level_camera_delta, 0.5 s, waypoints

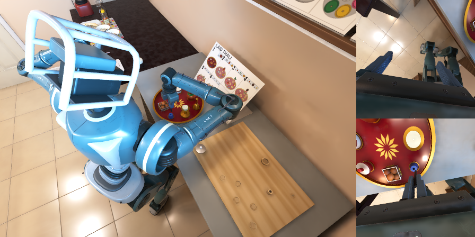R -49 724 589, 0 100 0, 44 0 -90, 7. L -423 610 689, 0 100 0, 85 0 -52, 110. Base. Camera 848, -1 82 57, 100 1 0

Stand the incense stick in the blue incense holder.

R493508505501500500493 L500500500
